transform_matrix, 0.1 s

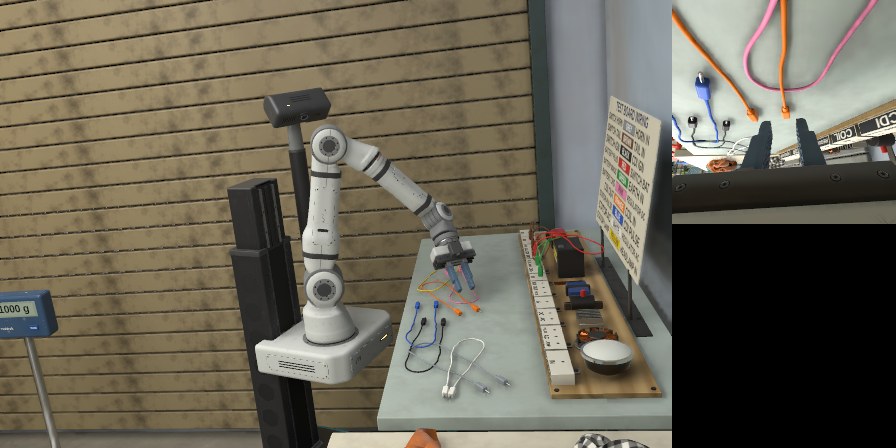R 457 79 871, 51 -50 -70, 70 71 0, 26. Base. Camera 1146 -1566 1534, -53 81 -25, 85 51 -12
matrix: -0.497 0.704 0.508 0.457 0.492 0.711 -0.503 0.079 -0.715 0.000 -0.699 0.871; gripper: 0.026
base: 0.000 0.000 0.000

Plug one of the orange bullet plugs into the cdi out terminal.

matrix: -0.502 0.701 0.507 0.482 0.491 0.714 -0.499 0.057 -0.712 -0.001 -0.702 0.855; gripper: 0.021
